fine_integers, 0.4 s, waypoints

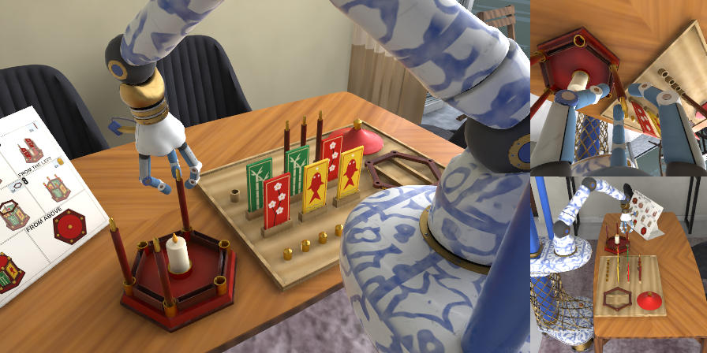R 481 301 916, 4 -17 -99, 18 -97 17, 32, tips 0 -24 146, 21 12 147, -21 12 147. Base. Camera -162 483 1366, 71 -42 -57, -52 -86 -1
48104,30081,91627,29579,2771,423,3241,0,-2400,14643,2104,1244,14668,-2092,1212,14667,0,0,0

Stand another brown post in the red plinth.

48308,29232,96601,31311,3354,172,3252,0,-2407,14642,2144,1291,14705,-2094,1205,14660,0,-8,0
